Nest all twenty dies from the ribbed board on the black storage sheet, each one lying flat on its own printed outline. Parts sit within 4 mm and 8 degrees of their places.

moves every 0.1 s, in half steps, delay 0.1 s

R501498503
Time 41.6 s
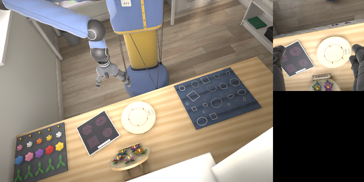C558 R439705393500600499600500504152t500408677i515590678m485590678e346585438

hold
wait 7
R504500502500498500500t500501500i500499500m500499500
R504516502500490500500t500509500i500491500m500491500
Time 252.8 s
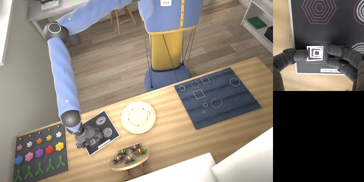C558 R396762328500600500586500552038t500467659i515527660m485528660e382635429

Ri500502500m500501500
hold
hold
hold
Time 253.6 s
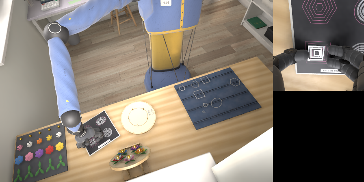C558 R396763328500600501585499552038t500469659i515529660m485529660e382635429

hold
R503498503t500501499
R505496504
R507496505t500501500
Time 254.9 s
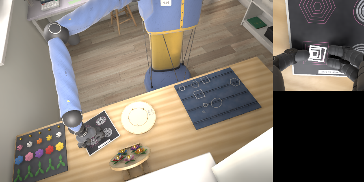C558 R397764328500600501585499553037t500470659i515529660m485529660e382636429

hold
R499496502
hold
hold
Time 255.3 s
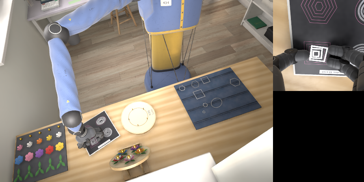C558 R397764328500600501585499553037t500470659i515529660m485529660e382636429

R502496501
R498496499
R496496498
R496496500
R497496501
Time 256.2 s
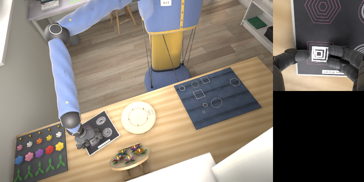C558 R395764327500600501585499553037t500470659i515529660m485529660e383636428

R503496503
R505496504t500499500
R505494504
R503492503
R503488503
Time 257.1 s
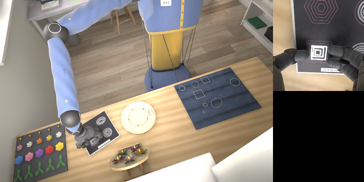C558 R396762327500600500585499553038t500469659i515529660m485529660e382635429

hold
hold
R511486505t500505500i500496500m500496500
R524474506t500511500i500489500m500489500
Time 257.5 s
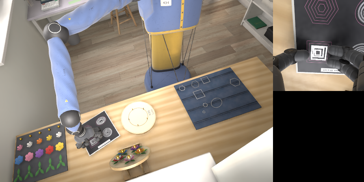C558 R396762327500600501584499554037t500469659i515529660m485529660e382635429

R550468511500502500500t500502500i500499500m500499500
R573470517500506500500t500500499i500498500m500498500
R594476524500508500500t500501500i500495500m500496500e510492491
R603482524500508500500i500495500m500495500e518494484
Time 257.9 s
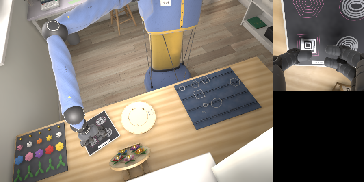C558 R408756330500600500586500551028t500474658i515524660m485524660e382632430

R611486525500510500500t500504500i500495500m500495500e522502479
R609490526502510501500t500504500e522506479
R609492526501510498500t500501499i500499499e526504476
R609490526501510498500t500502500i500499500
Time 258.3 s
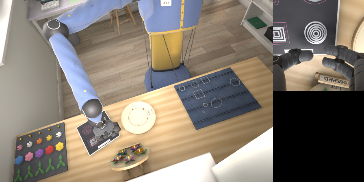C558 R431754335500600500589500545017t500479659i515518660m485518660e386631426

R607492525501510498500t500500499i500499500m500499500
R607494525501510498500t500501499i500498499m500498499
R609496526501510498500t500501500i500500501m500500501e541506468
R609496526501510498500t500501501i500501500m500501500e546500466
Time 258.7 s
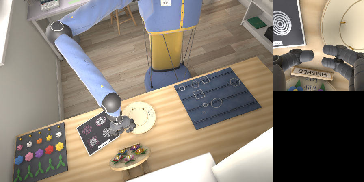C558 R450754339500600500592500539016t500479658i515517660m485517660e390631422

R607496525501510498500e548506465
R607496525501510498500
R611498527500510500500
R609496526500510500500
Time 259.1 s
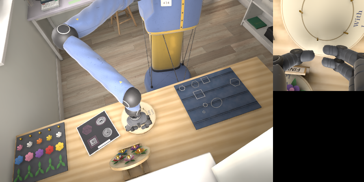C558 R476753344501600500595499531015t500480659i515518660m485518660e402632413

R609498526501510498500e564492463
R610498524501510498500e573474462
R610496524500508500500e573484464
R609500526500510500500e567508466
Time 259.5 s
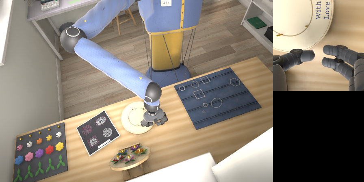C558 R497754349501600500597499525015t500480659i515518660m485518660e413629407

R605500524501510498500e564518469
R607502525501510498500e570516470
R611502527498510499500e576514470
R611500525498510499500e580514472
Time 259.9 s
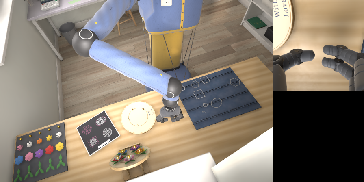C558 R522755354501600501599499516015t500480659i515518660m485518660e433631398

R609498526501510498500e581514475
R609500526501510498500
R607502525498510499500e589498480
R607502525498510499500e597484484
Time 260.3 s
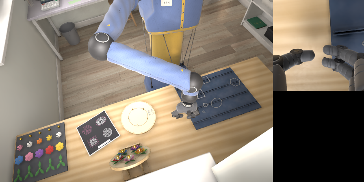C558 R546755359502600501600498509015t500480659i515518660m485518660e451632393

R601502525500510500500e589496487
R591506522500510500500e575516489
R573512519e562520493
R557514514499504497500e548522495
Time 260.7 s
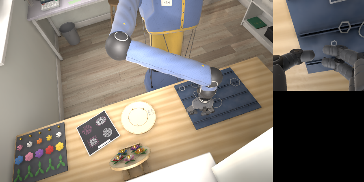C558 R566757363501600500600499502015t500480659i515518660m485518660e469632391

R537514510499504497500e528520497
R517514505e516516498
R505510502
hold
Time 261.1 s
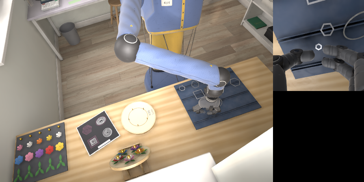C558 R572760365502600500600498500015t500480659i515518660m485518660e473634390

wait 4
R501498503
hold
hold
R501508503
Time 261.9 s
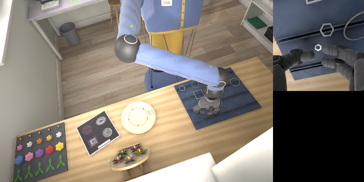C558 R573761365503600500600497500015t500480659i515518660m485518660e472635390

R501518503
R501520503
R501514503
hold
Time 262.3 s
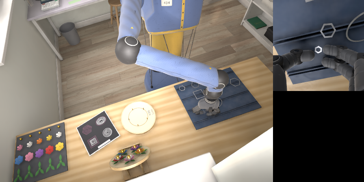C558 R572764365503600500600497500015t500480658i515518660m485518660e473637390

R501500503
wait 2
Rt500504500i500495500m500495500
hold
Rt500504500m500495500
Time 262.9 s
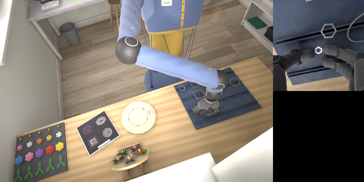C558 R572765365503600500600497500011t500482658i515516660m485516660e473637390

Rt500503501i500495500m500495500
Rt500498500i500500499m500495500
Rt500498500i500500499m500495500
Rt500500499i500499499m500501500
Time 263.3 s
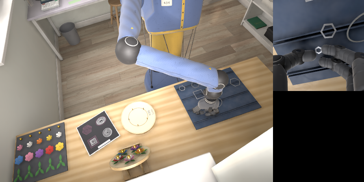C558 R572764365503600500600497500007t500483658i515515660m485510660e473637390

Rt500502500i500497500m500501500
Rm500501500
hold
hold
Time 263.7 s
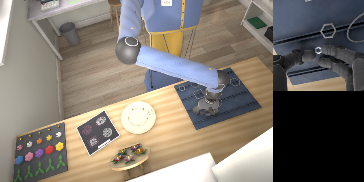C558 R573764365503600500600497500006t500484658i515515661m485510660e473637390

hold
R499496502
R499486502
R501480503
R502480501
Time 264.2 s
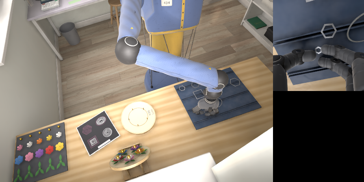C558 R572763365503600500600497500006t500484659i515514661m485510660e472636390

R502486501
hold
hold
hold
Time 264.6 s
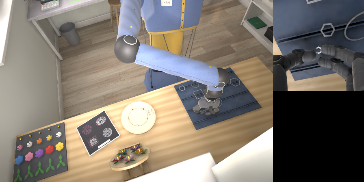C558 R572761365503600500600497500006t500484659i515514661m485510660e472635390

R495486502
R482476501
R455472498
R428478495e436484507
R406482489502502501500e421480511
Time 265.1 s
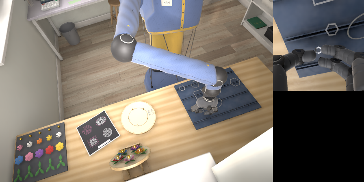C558 R565757364503600500600497500006t500484659i515514661m485510660e463632391

R397488490
R392492492
R391492489500502500500
R391494489e408492525
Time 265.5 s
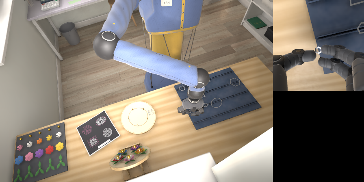C558 R543755362503600500600497499006t500484659i515514661m485510660e442630396

R393494490
R395492491501502503500
R393494490e418494532
R393494490e419494534
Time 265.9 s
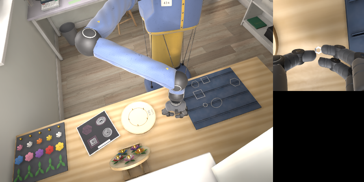C558 R520754360503600500600497497006t500484659i515514661m485510660e424627402

R393494490500502500500e420500537
R393496490t500502499i500497498m500499500e421500540
R395496491e428500540
R396494489499502502500e432502540
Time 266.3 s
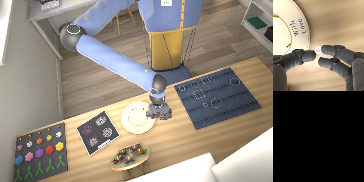C558 R497754357503600500600497496006t500484659i515514661m485510660e407626411

R391496489e433502543
R393498490e438502542
R395498491499502502500e442502542
R393496490e444504543
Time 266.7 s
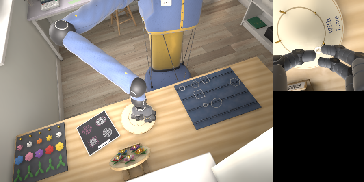C558 R473754355503600500600497495006t500484659i515514661m485509660e393626421

R393496490e449506541
R394496488500502500500e451504542
R394496488
R395498491
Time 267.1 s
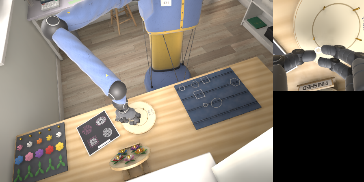C558 R450753352503600500600497494006t500484659i515514661m485509660e382626431

R393498490499502502500
R393500490e468506532
R393502490499502502500e471502531
R396500489499502502500e475506526
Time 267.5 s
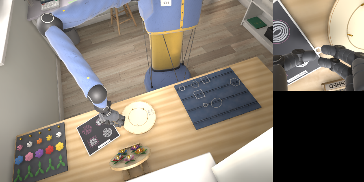C558 R426754350503600500600497493006t500484659i515514661m485509660e374627439

R393502490e479508523
R393504490499502502500
R393504490
R401506491499502502500
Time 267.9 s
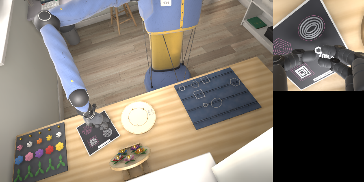C558 R403755347503600500600497492006t500484659i515514661m485509660e369629445

R412510492499502502500
R429514493
R450516495e496532500
R470518500
